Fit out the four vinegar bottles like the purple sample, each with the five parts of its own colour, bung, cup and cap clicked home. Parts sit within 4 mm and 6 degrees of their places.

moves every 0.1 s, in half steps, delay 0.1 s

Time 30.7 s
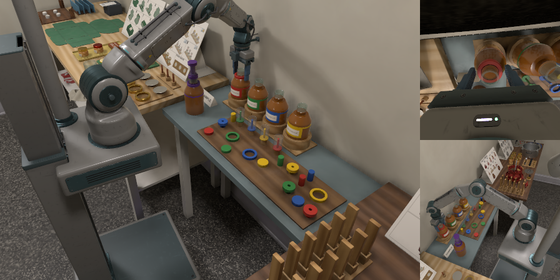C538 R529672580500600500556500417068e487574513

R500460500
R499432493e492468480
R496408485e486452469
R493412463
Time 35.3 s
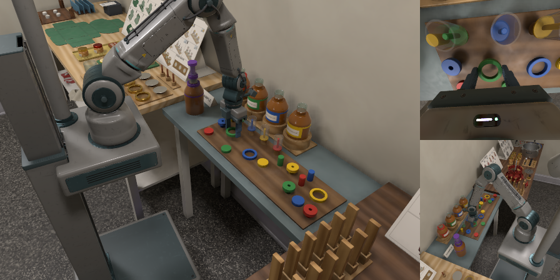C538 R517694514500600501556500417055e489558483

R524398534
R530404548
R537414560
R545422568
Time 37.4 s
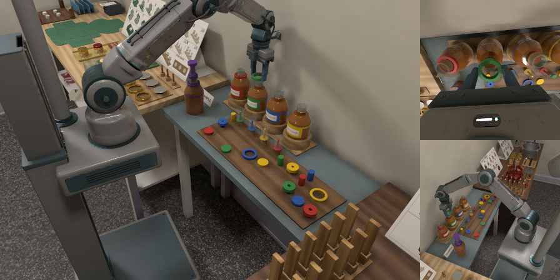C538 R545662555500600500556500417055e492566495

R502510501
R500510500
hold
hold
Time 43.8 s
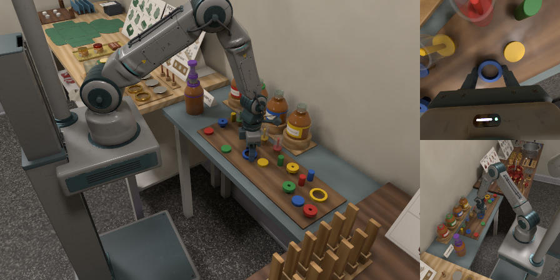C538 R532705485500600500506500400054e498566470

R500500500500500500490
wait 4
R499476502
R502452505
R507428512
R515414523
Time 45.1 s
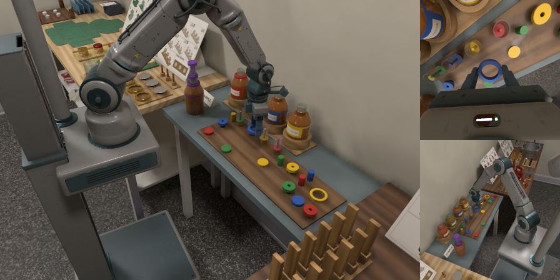C538 R540676498500600500518500402054e488553468

R544436566500474500500
R544442570500474500500
R546446571500474500500
R548446570500474500500
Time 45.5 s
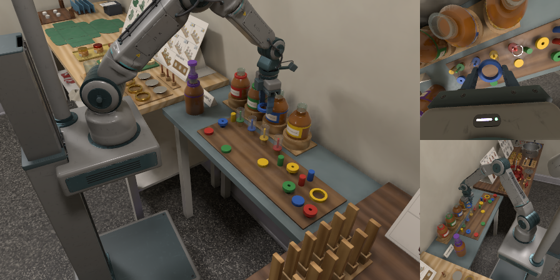C538 R548665511500600499535500406054e488554472

R547448572500476500500
R546456569501476498500
R539476561501478498500
R531496546500482500500
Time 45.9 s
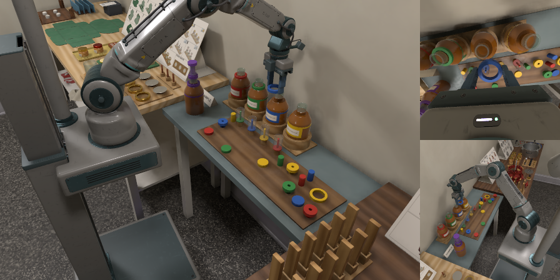C538 R559656527500600500553500415054e493560479

R518518527500490500500
R508528511
R502520501
R500506500
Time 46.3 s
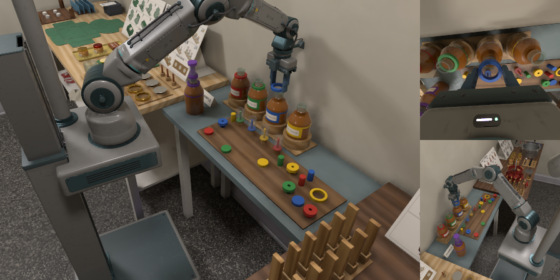C538 R561660529500600500555500416054e495565482

hold
hold
hold
R506506505
R514512509
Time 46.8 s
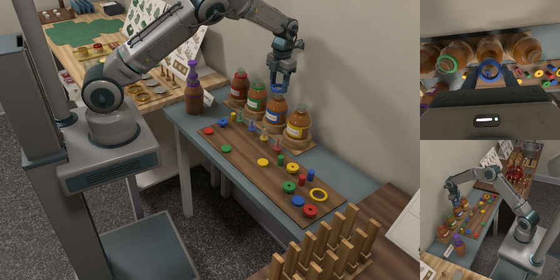C538 R561660529500600500555500416054e496566482

R512514508
R505512503
R500510500
R498510499
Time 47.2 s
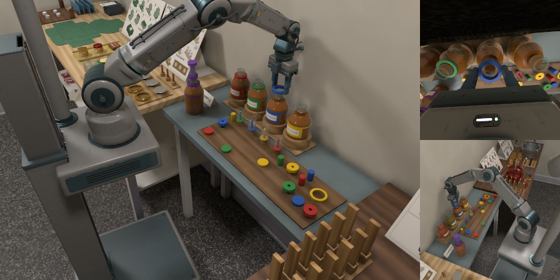C538 R563663531500600500555500416054e497568483

R500508500
hold
hold
hold
R500514500
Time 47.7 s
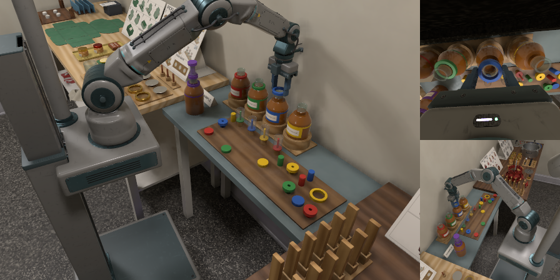C538 R563664531500600500555500416054e498569483

R500530500
R500536500
R500530500e511516496
R500520500
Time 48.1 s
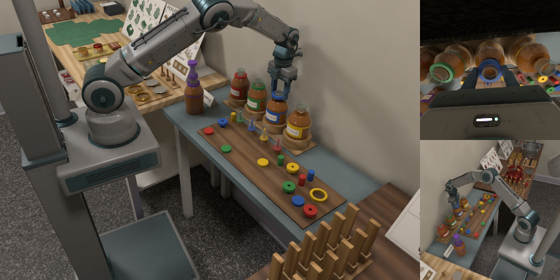C538 R563670531500600499555500416054e499572484

R500512500
R500506500
hold
hold
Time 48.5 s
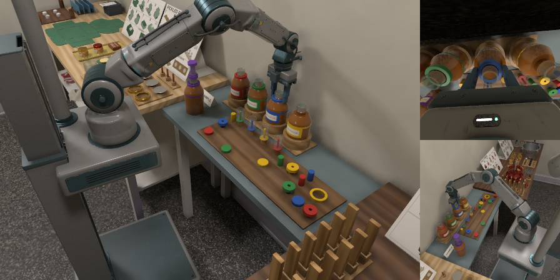C538 R563672531500600500555500416054e500573483

hold
hold
R500500500500500500500
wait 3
R500500500500500500514
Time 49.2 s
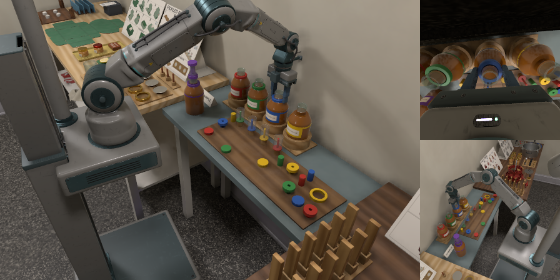C538 R563672531500600500555500416054e500572483

hold
hold
hold
R500492500
R500470500
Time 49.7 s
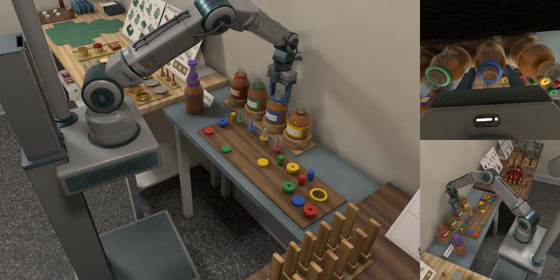C538 R563671531500600500555500416068e500572483

R498442499
R498414495
R502404483
R507412459
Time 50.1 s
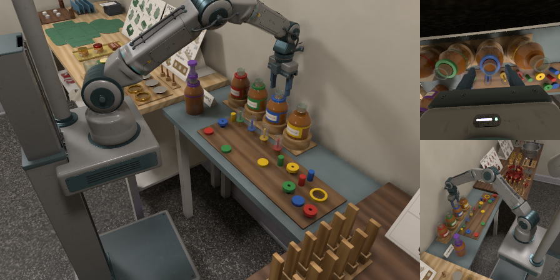C538 R563655529500600500555500416068e495564481

R513436433
R517468410
R520498399499498502506
R522518395
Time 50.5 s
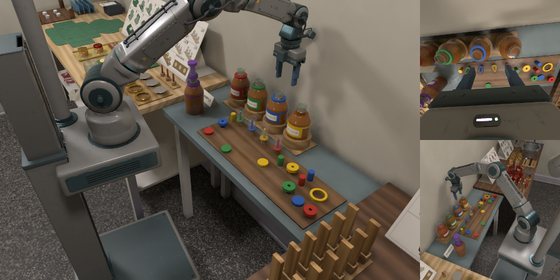C538 R566647511500600500555500417074e493559471

R521532397498500499500e507504444
R520540399
R519546400
R520548403
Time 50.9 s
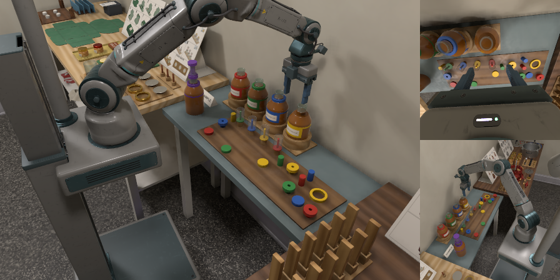C538 R571655489500600500555500417074e495561460

R520552405
R520552405
R517552406
R519552407
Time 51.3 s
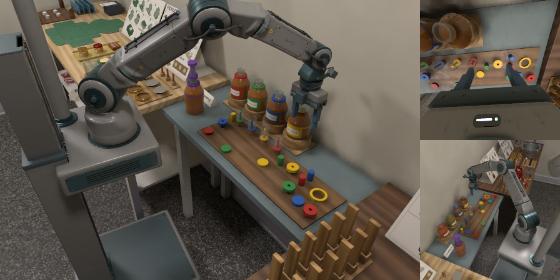C538 R575666469500600500556500417074e498567450

R520554405
R520554405
R519554407
R517560410
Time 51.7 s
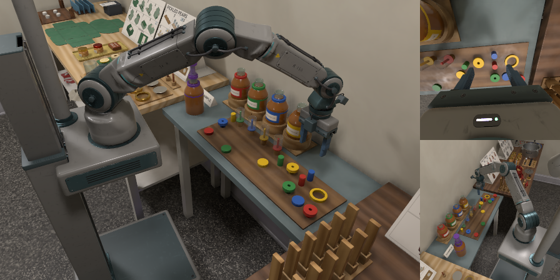C538 R578676451500600500555500417074e502577440

R515568418e516564454
R513576433
R510576452
R506562474
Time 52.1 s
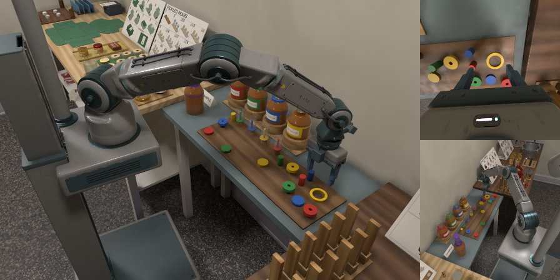C538 R582694434500600500555500417074e505591433

R503540490
R501518498
hold
hold
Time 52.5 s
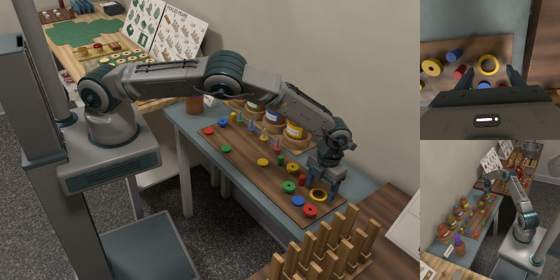C538 R582699432500600500555500417074e506595432

hold
hold
R500512504
R499526506
R499530506
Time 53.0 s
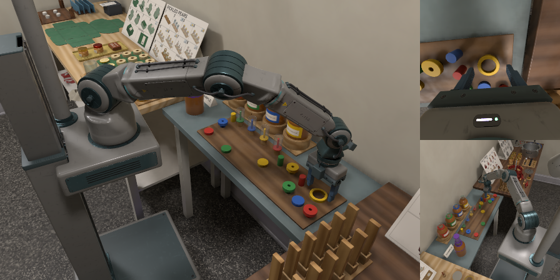C538 R582702433500600500555500417074e507596433

R501524503
R500512500
hold
hold
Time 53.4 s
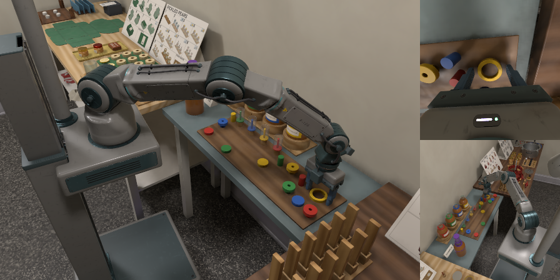C538 R582705433500600500555500417074e507598433

R499500502500500500460
R499500502500500500460
R500500500500500500460
R500500500500500500490
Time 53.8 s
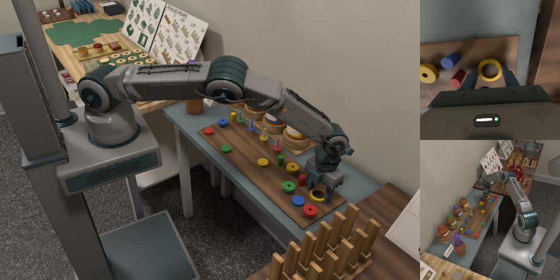C538 R582705434500600500555500417055e507598433

R500500500500500500490
R500500500500500500490
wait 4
R498476504
R497452510
R498430528
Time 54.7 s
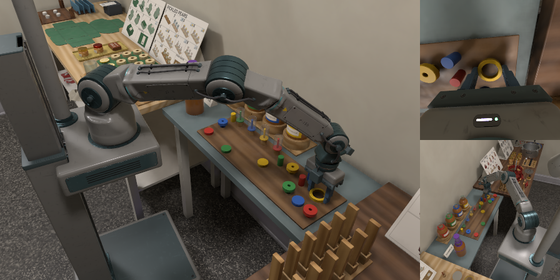C538 R582702434500600500555500417055e506594433

R498424550
R496426567
R493434579
R494440586
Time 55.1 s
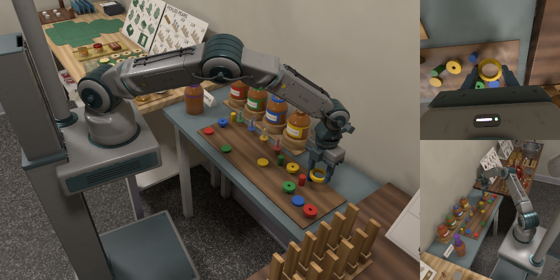C538 R581685448500600500555499417055e504582440

R495444589
R495446589
R493448588
R493448588e493476537
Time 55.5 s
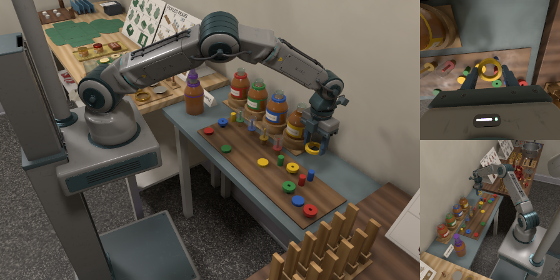C538 R580673467500600500555499417055e502574450

R493446588e493478537
R495446589502500501500
R494448590
R494452590
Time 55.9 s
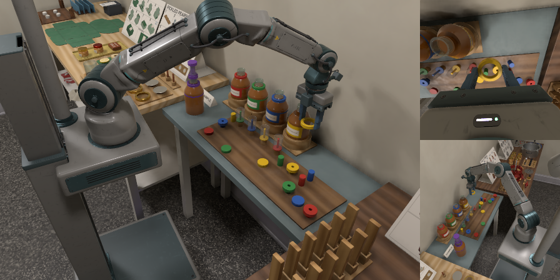C538 R578663484500600500555500417055e501570459

R496454587
R495474575
R495498560
R497520534
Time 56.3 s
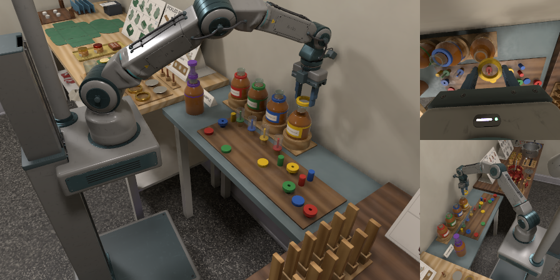C538 R577656502500600500555500417055e500569469

R500528513
R499520502
hold
hold
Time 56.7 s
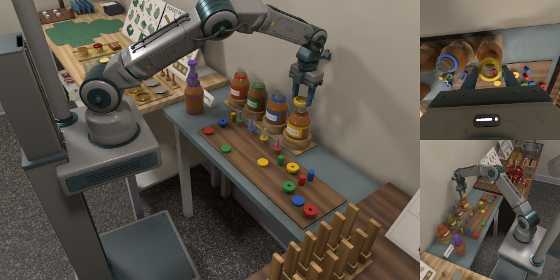C538 R577660504500600500555500417055e501571470

hold
hold
R507506503
R514512509
R512514508
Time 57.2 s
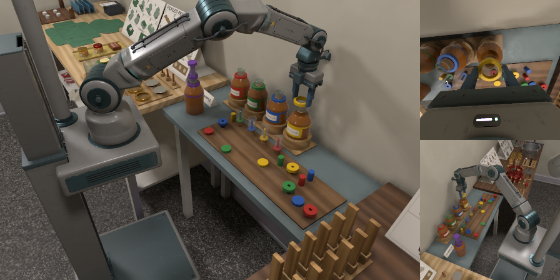C538 R578661505500600500555500417055e503573471

R505512503
R500510500
R500510500
hold
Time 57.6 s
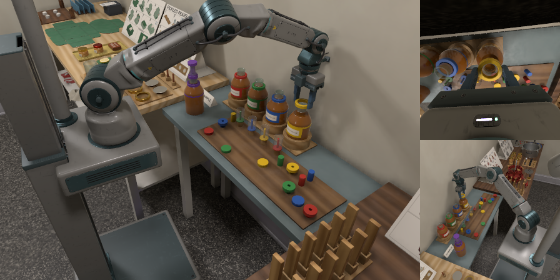C538 R579663506500600500555500417055e503575471

hold
hold
R500500500
R500504500
R500516500
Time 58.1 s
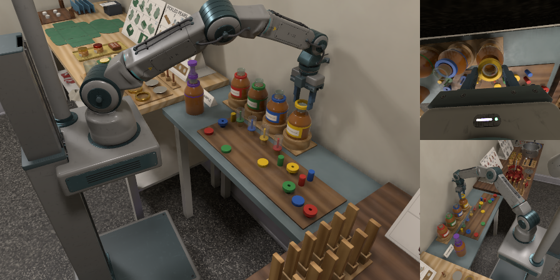C538 R579664506500600500555500417055e503575471

R500528500
R500534500
R500532500
R500522500
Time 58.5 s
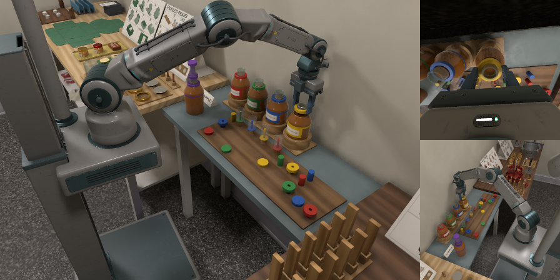C538 R579670506500600500555500417055e505578472

R500512500
hold
hold
hold
hold
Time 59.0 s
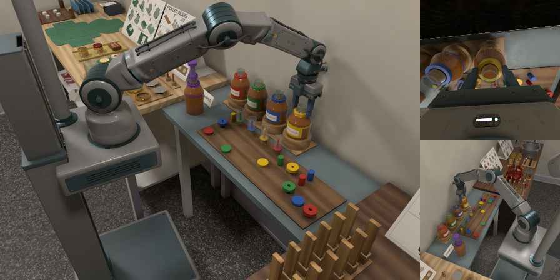C538 R579671506500600500555500417055e505578472

hold
R500500500500500500500
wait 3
R500500500500500500513
hold
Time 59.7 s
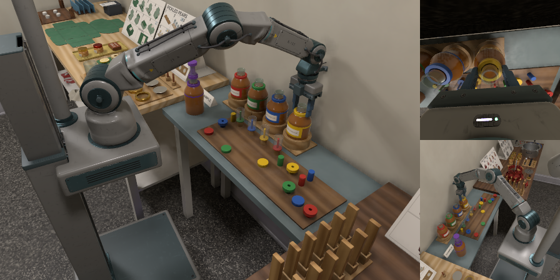C538 R579671506500600500555500417055e505578472

hold
hold
R500492500
R500470500
R498442499
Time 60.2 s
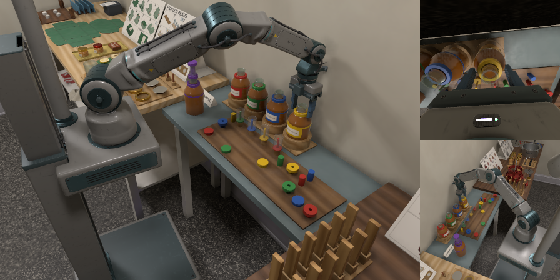C538 R579670506500600500555500417068e504577472

R498412495
R497402483500498500500
R496412458500494500500
R493438432501490503500
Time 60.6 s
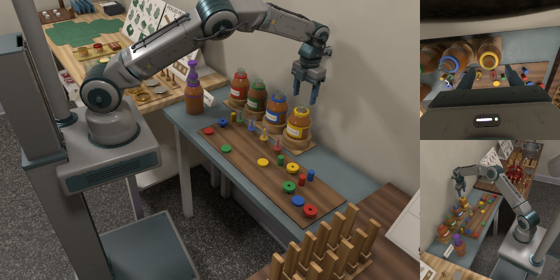C538 R579652503501600500556499417068e499568469

R489472408501486503500
R489502395500484500492
R490524393498484499500
R490538397500484500500
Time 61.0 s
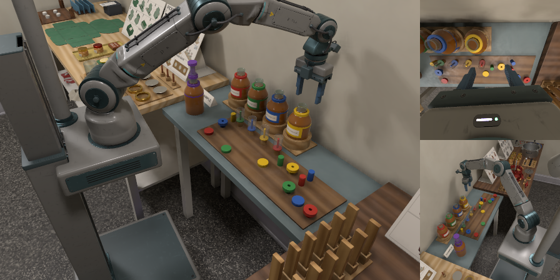C538 R576648480500600500566500425060e496562456

R491548400500482500500e496506436
R490552402500482500500
R489556404500484500500
R491558404498484499500
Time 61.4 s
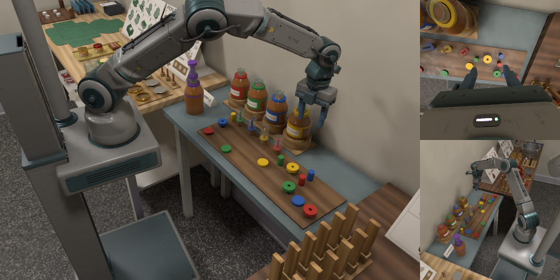C538 R574660459500600501575500434060e495564443

R491556404497484501500
R489556404499484502500
R491558404500484500500
R491558404500484500500
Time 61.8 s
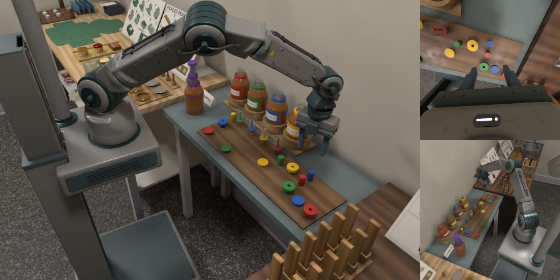C538 R572670440499600500582500443060e495570432

R490558406500484500500
R490562411498484499500
R492570420498486499500
R494570439500490500500
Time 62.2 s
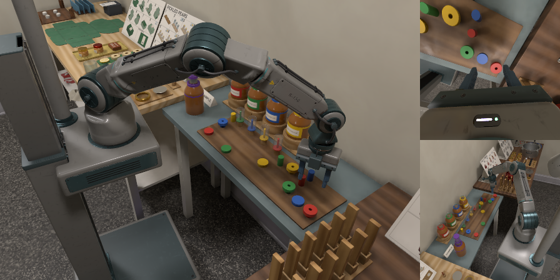C538 R570684421500600500588500453060e496580422

R497558465e504542473
R497540488
R499518497
hold
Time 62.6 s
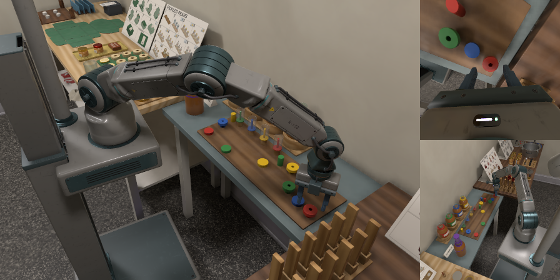C538 R569695414500600500590500456060e497586418

R500500500
hold
hold
hold
R502516501
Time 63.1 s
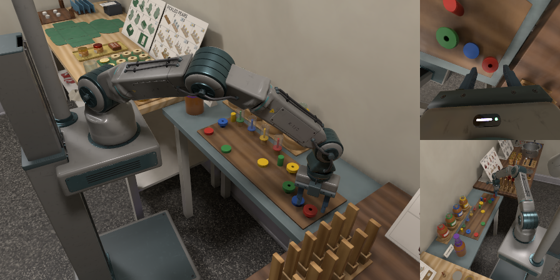C538 R569695414500600500590500456060e497586418

R505532504
R503536504
R502528501
R500516500
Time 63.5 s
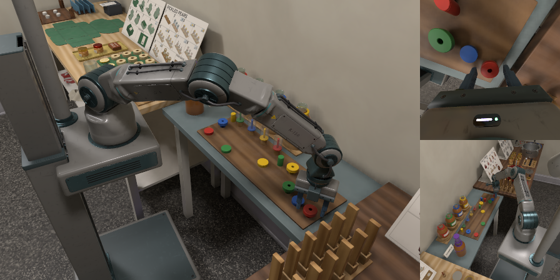C538 R570702415500600500590500456060e499591418

hold
hold
R500500500500500500460
R500500500500500500460
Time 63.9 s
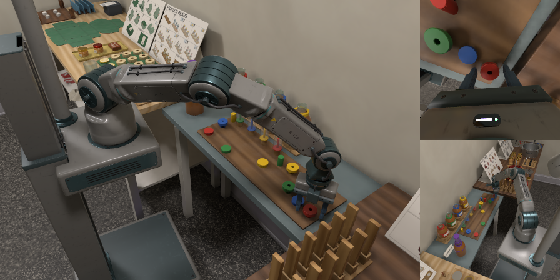C538 R570703415500600500590500456058e499592418

R500500500500500500460
R500498500500500500490
R500500500500500500490
R500500500500500500490
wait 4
R498476508
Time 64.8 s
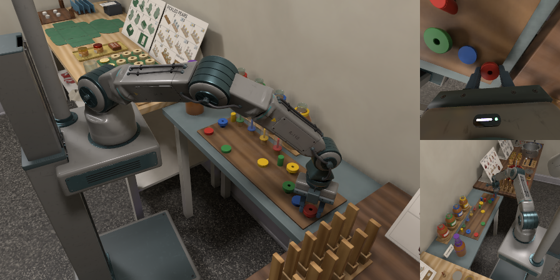C538 R570703415500600500590500456040e499592418

R495452520
R487440549500502500500
R480446577500506500500
R477456593500508500500
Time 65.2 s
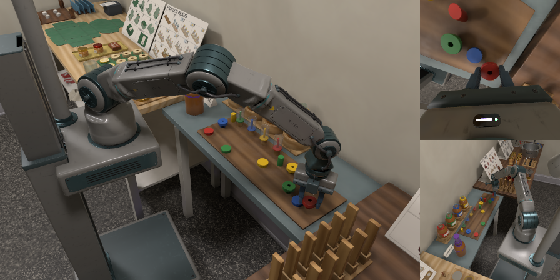C538 R568693422500600500589500454040e497580423

R475466601500508500500
R474470603500510500500
R473470605502510501500e494458548
R474470603502510501500e492462547
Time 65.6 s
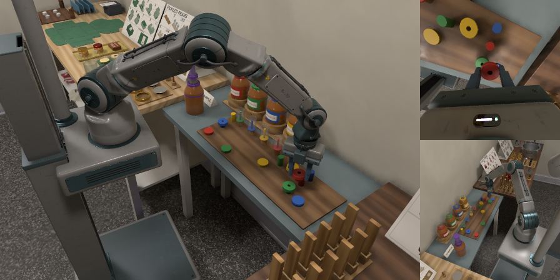C538 R563685444501600500586499448040e495569434

R475470601500510500500e493464555
R473470605500508500500
R473470605500508500500
R474472603502510501500
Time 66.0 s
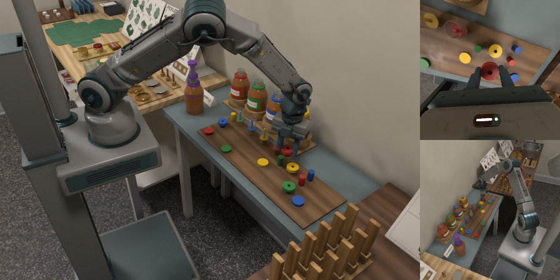C538 R557678469501600500581499442040e493561447

R474472603502510501500
R474470603499510502500
R474470603499510502500
R474470603502508501500
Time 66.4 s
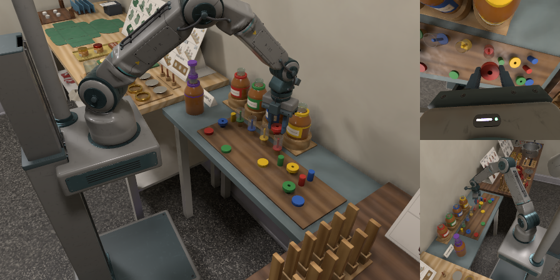C538 R552673489500600499577500436040e491556460

R473470600502508501500
R475470601500510500500
R476470604500510500500e489494550
R474470603500510500500
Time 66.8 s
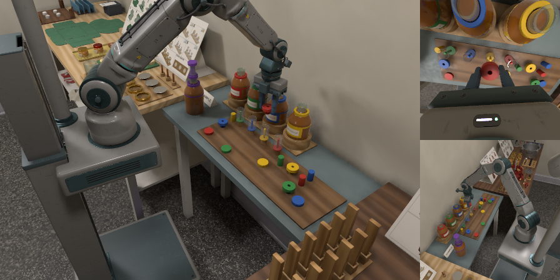C538 R546665514500600500572500430040e488554472

R474470603502510501500
R473470605502508501500
R474472603500508500500
R473470602501510498500
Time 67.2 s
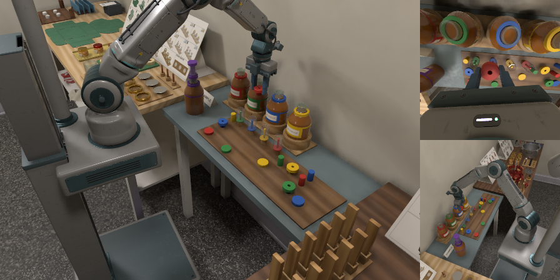C538 R541660533499600500568500426040e486554484

R473470602501510498500
R475470601500510500500
R475472601502508501500
R474476603502508501500
